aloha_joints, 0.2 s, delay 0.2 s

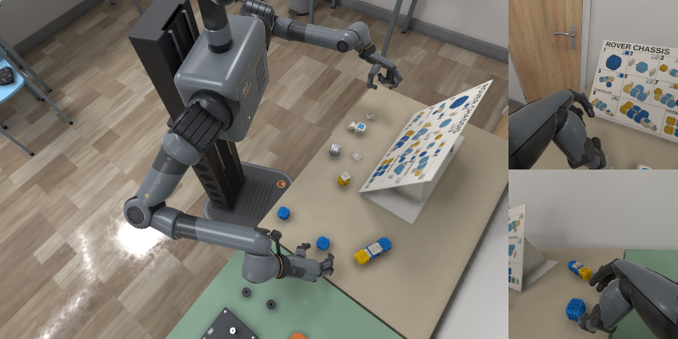R joints -37 41 15 128 74 -42 23, 411 -342 66, 20 68 -71, 96 -27 1, 53, tips 17 12 124, 27 82 125, 6 82 125, -13 40 67. L joints -19 50 5 126 59 -46 45, 501 301 116, 17 -65 -74, -97 -25 -1, 22, tips 17 -20 108, 26 -73 109, 6 -43 75, -13 -40 66. Torso joints 609. Base. Camera 404 -598 1003, -25 44 -86, 94 32 -11
[-0.326, 0.868, 0.083, 2.202, 1.030, -0.800, 0.789, 0.23, 0.017, -0.020, 0.108, 0.026, -0.073, 0.109, 0.006, -0.043, 0.075, -0.013, -0.040, 0.066, -0.649, 0.716, 0.270, 2.238, 1.292, -0.741, 0.405, 0.55, 0.017, 0.012, 0.124, 0.027, 0.082, 0.125, 0.006, 0.082, 0.125, -0.013, 0.040, 0.067, 0.609, 0.000, 0.000, 0.000]

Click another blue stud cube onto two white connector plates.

[-0.324, 0.869, 0.082, 2.202, 1.029, -0.801, 0.790, 0.23, 0.017, -0.019, 0.108, 0.027, -0.073, 0.109, 0.006, -0.044, 0.074, -0.013, -0.040, 0.066, -0.609, 0.668, 0.145, 2.212, 1.161, -0.690, 0.433, 0.55, 0.017, 0.012, 0.124, 0.027, 0.082, 0.125, 0.006, 0.082, 0.124, -0.013, 0.040, 0.067, 0.609, 0.000, 0.000, 0.000]
